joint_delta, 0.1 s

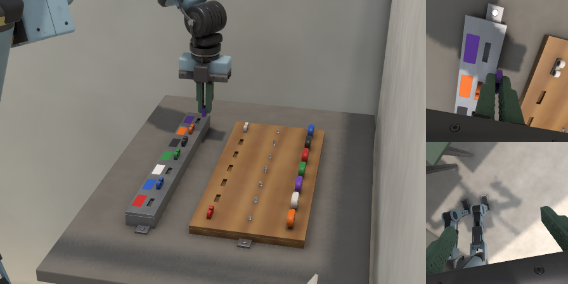R joints 28 127 27 123 -45 89 -138, 331 -320 332, 0 0 -100, 0 -100 0, 110. L joints 48 127 -59 121 -70 47 -60, 245 575 77, 0 0 -100, 83 55 0, 7. Torso joints 400. Base. Camera 1327 -463 720, -64 63 -44, 70 72 1

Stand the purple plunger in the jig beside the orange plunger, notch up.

R499501501499500499500500 L517518437510497467466493
